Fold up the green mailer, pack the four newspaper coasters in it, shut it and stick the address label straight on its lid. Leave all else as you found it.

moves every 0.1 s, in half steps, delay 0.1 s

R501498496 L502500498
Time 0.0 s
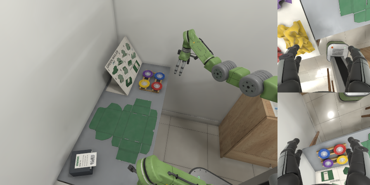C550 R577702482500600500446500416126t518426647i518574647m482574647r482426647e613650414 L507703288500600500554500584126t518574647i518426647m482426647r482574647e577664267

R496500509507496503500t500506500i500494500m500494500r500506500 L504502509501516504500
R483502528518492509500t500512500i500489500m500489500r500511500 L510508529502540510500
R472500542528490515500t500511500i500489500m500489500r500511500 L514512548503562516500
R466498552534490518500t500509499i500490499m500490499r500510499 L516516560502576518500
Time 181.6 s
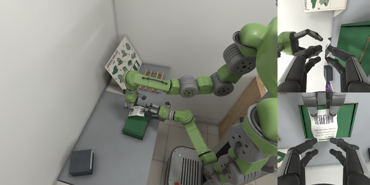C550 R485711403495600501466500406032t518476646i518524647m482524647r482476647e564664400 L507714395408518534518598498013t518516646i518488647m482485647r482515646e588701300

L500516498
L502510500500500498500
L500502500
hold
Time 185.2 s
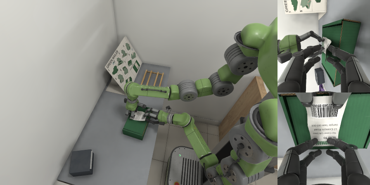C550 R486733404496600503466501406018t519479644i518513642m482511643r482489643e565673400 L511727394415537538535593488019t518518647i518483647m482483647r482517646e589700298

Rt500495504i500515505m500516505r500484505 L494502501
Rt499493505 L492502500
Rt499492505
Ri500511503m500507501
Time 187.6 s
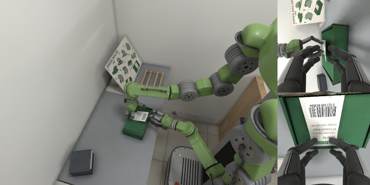C550 R486733403495600502466501406030t518476646i518522646m482525647r482476647e564672400 L518727391421532553528595485020t518518647i518482647m482482647r482518646e593699287

L494504501
Ri500520504 L492506502
hold
Rt499491503i500521504
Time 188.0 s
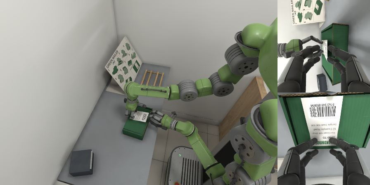C550 R486733403496600502466501406030t518476646i518522646m482525647r482476647e564672400 L517727391421532553528595485020t518518647i518482647m482482647r482518646e593699287

L494502501
Ri500522504
R504538499t499489503i500524504m500502500r500497500 L495500497498498500500
R504530499i500525504 L498488480494494501500
R504520499t499489502r500498500 L498478460489490504500
R504506499t499489502i500524503 L494476448487488505500
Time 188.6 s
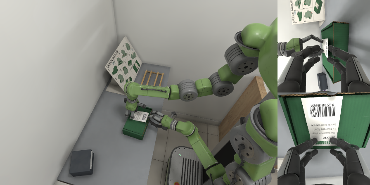C550 R486732403496600502466500406033t518475647i518525646m482526647r482474647e565672400 L517726389420532551528595483020t518518647i518482647m482482647r482518646e593698285

R506492499 L488476443484486503500
R507482496t500500499i500516501 L480478433483482497500
R513472495500500500500t501507498i500495499 L472480422480478492500
R536476489499500494500t501508498i500483498 L466482411478476484500
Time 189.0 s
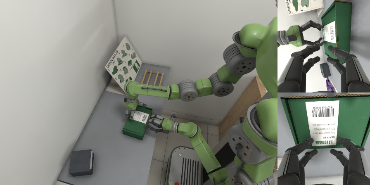C550 R486731403496600501466500406064t517465649i518545650m482527647r482474647e566672400 L515722378416535541528593476020t518518647i518482647m482482647r482518646e596697280

R553484481498500492500i500482498 L463484408477474478500
R561496479499500494500i500488498 L467486419480476480500
R557504480 L474490440482482483500
R546510485 L485496466490488490500
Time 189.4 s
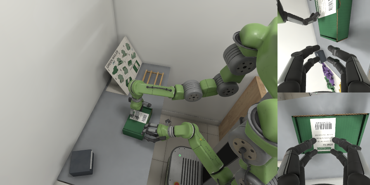C550 R496727399499600500466500406040t518473647i518529647m482527647r482474647e573672399 L507718357417553517546583468020t518518647i518482647m482482647r482518646e601695282

R531514490
R517524494i500499500 L500500498
R505532497497500496500
R502532498
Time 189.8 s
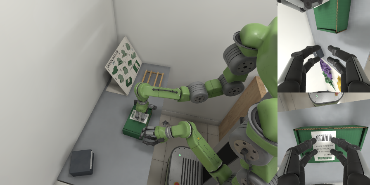C550 R503730397499600500466500406038t518473647i518527647m482527647r482474647e580675398 L505718352419557511551579467020t518518647i518482647m482482647r482518646e601695284

R502526500
R506526499501500504500
R506526501503500505500
R506526501504500507500 L496502503500500498500
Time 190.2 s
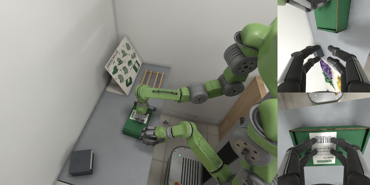C550 R502733396499600500466499406037t518473647i518527647m482526646r482473645e580676398 L505717352418557511551579467020t518518647i518482647m482482647r482518646e601695284

R506526501504500507500t500501500i500498500m500499500
R504516501500500502500t500505500i500492499m500493499r500507499
R505506503499500494500t500510498i500486497m500486496r500514496
R502494502496500491500t500514497i500481495m500481494r500518494 L498500500
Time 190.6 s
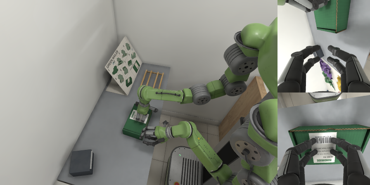C550 R503733396493600502466500406037t518473646i518526646m482526646r482474646e583678398 L505718352419557511551579467020t518518647i518482647m482482647r482518646e601695285

R500482500494500491500t500509498i500490497m500490497r500511497
R502480500t500492502i500512503m500513503r500488503
R504490499i500516505m500517505r500484505
hold
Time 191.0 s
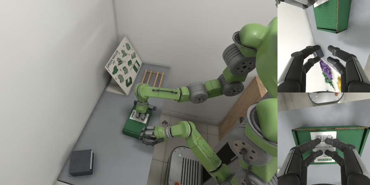C550 R503731397500600500466500406009t518485644i518511642m482510642r482489642e580675398 L504718352419558511552579467020t518518647i518482647m482482647r482518646e601696285

hold
hold
hold
L504498499
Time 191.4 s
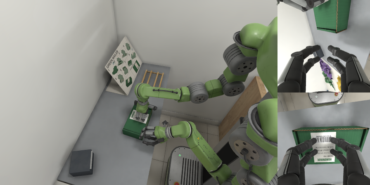C550 R503731397499600500466499406036t518474646i518526647m482526647r482474647e580675398 L504718352419558511552579467020t518518647i518482647m482482647r482518646e601695285

R502500502 L508496498
hold
R502500500
L504500501
